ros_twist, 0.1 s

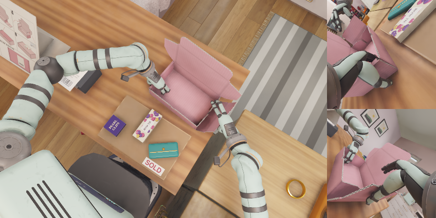R 506 -187 125, 38 43 -82, 54 61 58, 81, tips 12 -10 103, 17 87 105, 3 86 106. L 511 61 16, 4 2 -100, 1 100 2, 46, tips 13 -10 104, 18 -68 106, 3 -69 105. Base. Camera 227 -119 976, 23 11 -97, 53 -85 2

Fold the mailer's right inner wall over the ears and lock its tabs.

right_twist: {linear: {x: 0.000, y: 0.000, z: 0.000}, angular: {x: 0.00, y: 0.00, z: 0.00}}
right_gripper: {position: 0.081}
right_thumb: {thumb_x: 0.000, thumb_y: 0.000, thumb_z: 0.000}
right_index: {index_x: 0.000, index_y: 0.000, index_z: 0.000}
right_middle: {middle_x: 0.002, middle_y: 0.013, middle_z: -0.005}
left_twist: {linear: {x: 0.000, y: 0.000, z: 0.000}, angular: {x: 0.00, y: 0.00, z: 0.00}}
left_gripper: {position: 0.052}
left_thumb: {thumb_x: 0.000, thumb_y: 0.000, thumb_z: 0.000}
left_index: {index_x: 0.000, index_y: 0.000, index_z: 0.000}
left_middle: {middle_x: 0.000, middle_y: 0.000, middle_z: 0.000}
cmd_vel: {linear: {x: 0.000, y: 0.000}, angular: {z: 0.00}}
